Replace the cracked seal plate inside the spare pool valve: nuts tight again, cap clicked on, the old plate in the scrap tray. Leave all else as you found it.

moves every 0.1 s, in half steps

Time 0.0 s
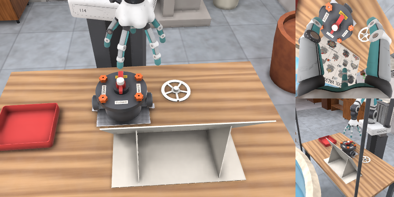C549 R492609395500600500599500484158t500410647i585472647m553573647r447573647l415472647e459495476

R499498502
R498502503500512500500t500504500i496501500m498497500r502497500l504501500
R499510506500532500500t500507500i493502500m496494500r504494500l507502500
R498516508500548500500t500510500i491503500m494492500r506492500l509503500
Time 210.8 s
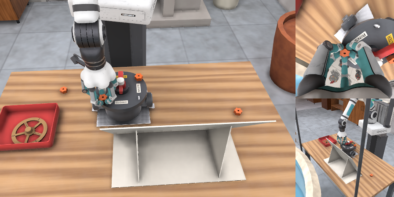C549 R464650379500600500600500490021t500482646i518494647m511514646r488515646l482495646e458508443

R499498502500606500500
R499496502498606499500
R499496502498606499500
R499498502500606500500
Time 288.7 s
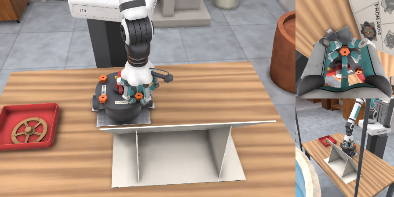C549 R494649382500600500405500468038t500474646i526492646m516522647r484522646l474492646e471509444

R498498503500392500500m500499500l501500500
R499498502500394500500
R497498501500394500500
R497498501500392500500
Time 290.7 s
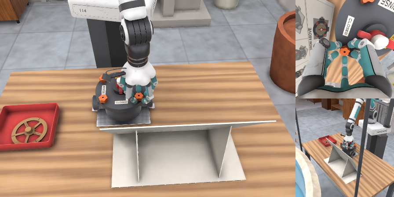C549 R494649382500600500552500586037t500474646i525492647m516521647r484521647l474492646e471509444

R497502501500418500500t500505500i494502500m496495500r504495500l506502500
R499502502500444500500t500508501i491503500m494492500r506492500l509503500
R498500503500474500500i495502500m497496500r503496500l505501500
Ri494502500m496495500l505502500
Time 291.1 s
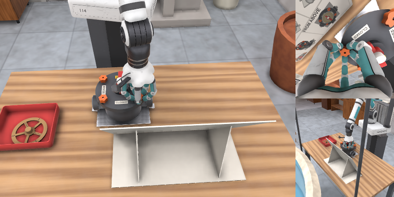C549 R494650381500600500502500600026t500479647i520494647m512517647r488517647l480494647e471509443

Rt500504498i494502497m497495497r504495497l504501498
Rt500512493i483505490m490485490r511485490l515505491
R499500502500508500500t500519488i474508482m484477482r517477482l525508483
R499498502500530500500t500526482i466511473m479471473r522470473l533511474
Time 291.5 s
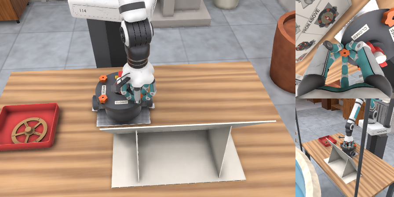C549 R494650381500600500506500600022t500481646i517493646m511515647r489516647l482495646e471509443

R499498502498556499500t500527481i465512470m478469470r523468470l535511471
R499498502498584499500i465513470r522468469l535510471
R499496502500600500500r520467470
R499496502500606500500i466514471
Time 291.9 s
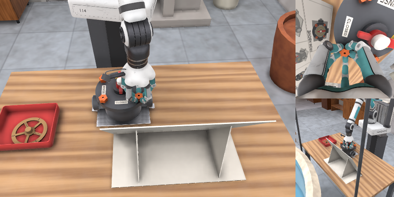C549 R494650382500600500556500583021t500482646i517493646m511515646r491516646l482496646e471509443

R499496502500608500500l536509472
R499496502500608500500i466515471
R499496502500608500500
R499496502500608500500
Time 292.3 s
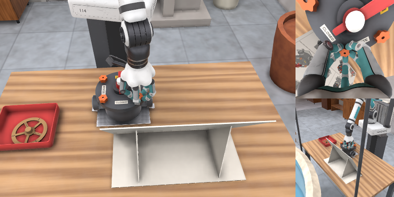C549 R494650382500600500600500509021t500482646i517493646m511515646r490516646l483495646e471509443

R499496502500608500500
R499496502500608500500r519466470
R499496502500608500500
R499496502500608500500
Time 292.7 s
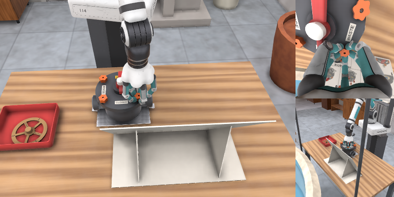C549 R494650382500600500576500435021t500482646i517494646m510515646r490516646l483495646e471509443

R499496502500608500500
R499496502500608500500
R499496502500608500500
R499496502500600500500t500527481i466516471l536509471
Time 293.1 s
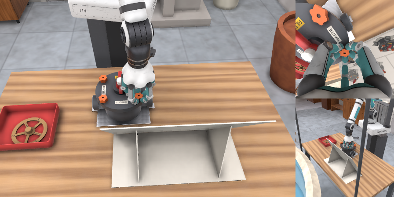C549 R494650382500600500508500400021t500482646i517494646m510515646r490516646l482495646e471509443

R499496502498586499500
R499496502498574499500
R499496502500570500500
R499496502500572500500r519466469
